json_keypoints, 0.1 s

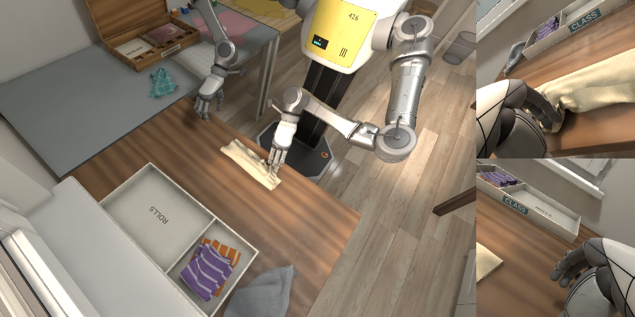R 595 -216 84, 8 12 -99, 100 0 8, 61, tips 12 12 134, 25 90 135, 7 90 135, -11 90 131. L 548 69 15, 5 2 -100, -92 -39 -5, 61, tips 12 -12 134, 25 -89 135, 7 -90 135, -11 -90 131. Base. Camera 1082 261 774, -46 -31 -83, -63 77 6
{"right": {"points": [585.2, -230.5, 202.6, 554.8, -215.7, 80.5, 635.8, -216.1, 87.3], "thumb": [12.3, 12.2, 134.2], "index": [25.0, 89.7, 135.0], "middle": [6.5, 89.7, 135.3], "ring": [-11.4, 90.2, 131.2]}, "left": {"points": [542.0, 66.4, 134.8, 510.5, 52.9, 12.8, 585.1, 84.9, 17.1], "thumb": [12.3, -12.1, 134.1], "index": [24.9, -89.4, 135.1], "middle": [6.8, -90.0, 135.2], "ring": [-11.4, -90.4, 131.4]}, "base": [0.0, 0.0, 0.000]}

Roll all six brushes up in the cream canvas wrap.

{"right": {"points": [585.3, -230.5, 202.4, 554.9, -215.7, 80.3, 635.9, -216.1, 87.2], "thumb": [11.9, 11.9, 134.1], "index": [25.0, 89.9, 135.0], "middle": [6.5, 89.8, 135.3], "ring": [-11.4, 90.4, 131.2]}, "left": {"points": [542.2, 79.3, 135.0, 510.4, 66.4, 13.1, 585.4, 97.1, 17.3], "thumb": [11.9, -11.9, 134.1], "index": [24.9, -89.5, 135.2], "ring": [-11.4, -90.5, 131.4]}, "base": [0.1, 0.1, 0.000]}
